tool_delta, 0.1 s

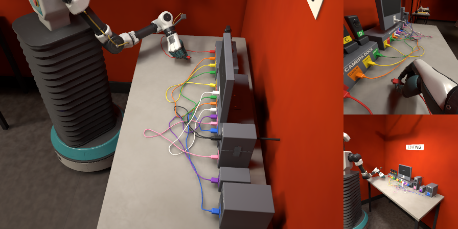R 75 1043 1396, 56 83 -5, -9 0 -100, 3, tips 15 33 124, 16 59 125, 6 43 72, -10 40 64, -21 39 58. Base. Camera 1089, 0 73 68, 100 0 0

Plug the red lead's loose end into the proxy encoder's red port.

R525553498500500500497t501507498i501494498m500500497r500500497l501500497 B500500500
